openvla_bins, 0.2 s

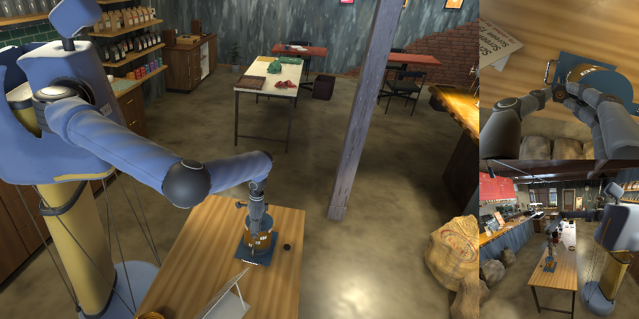R 66 310 1310, -1 85 52, 10 -52 85, 20, tips 0 -23 176, 15 21 177, -15 18 176. Base. Camera 1146, 3 -85 -53

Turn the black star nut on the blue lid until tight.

128 128 128 128 190 166 9 128 128 128 128 128 128 128 128 128 128 128 128
